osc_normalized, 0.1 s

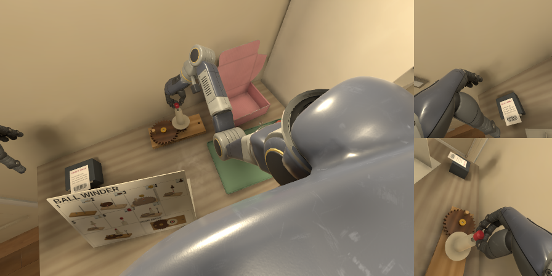R 553 -185 227, 0 0 -100, 48 88 0, 5, tips 14 37 123, 25 64 126, 6 50 121, -10 43 56, -22 42 51. L 508 289 390, 0 0 -100, -100 0 0, 96, tips 15 12 123, 21 -106 124, 4 -106 125, -13 -107 122, -28 -104 102. Base. Head -33 62. Camera 88 -35 795, 39 -26 -88, -55 -84 0

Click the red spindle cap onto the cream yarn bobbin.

[0.002, -0.005, -0.005, 0.000, 0.000, 0.000, 1.00, 0.000, 0.000, 0.000, 0.000, 0.008, 0.003, 0.000, 0.000, 0.000, 0.000, 0.000, 0.000, 0.000, 0.000, 0.000, 0.000, 0.000, 0.000, 0.000, 0.000, 0.000, -1.00, 0.000, 0.000, 0.000, 0.000, 0.000, 0.000, 0.000, 0.000, 0.000, 0.000, 0.000, 0.000, 0.000, 0.000, 0.000, 0.000, 0.000, 0.000, 0.000, 0.000]
